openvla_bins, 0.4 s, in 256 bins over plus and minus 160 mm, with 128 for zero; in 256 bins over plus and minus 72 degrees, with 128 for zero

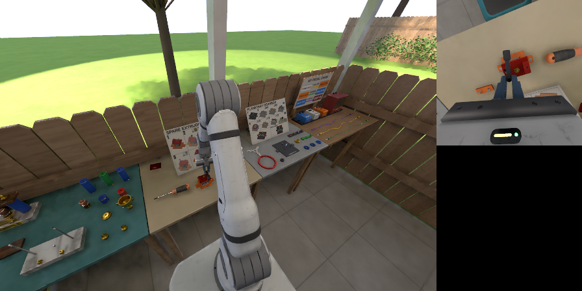R -68 145 853, 1 77 64, -97 17 -19, 11. Base. Camera 768, 0 -76 -65

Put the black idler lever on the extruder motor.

120 129 136 128 113 115 0 128 128 128
